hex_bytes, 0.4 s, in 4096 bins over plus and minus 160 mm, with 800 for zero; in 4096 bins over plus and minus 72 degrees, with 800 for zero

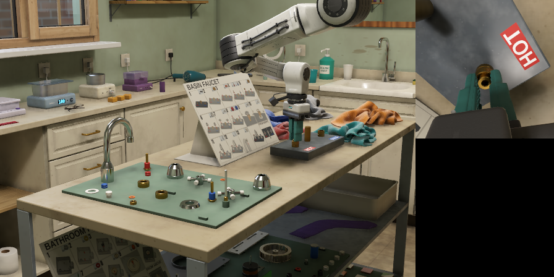R 305 460 2009, 0 100 0, 46 0 -89, 16. Base. Camera 529, 0 23 97, 100 0 0

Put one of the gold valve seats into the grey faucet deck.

800800800800800800B3F800800800
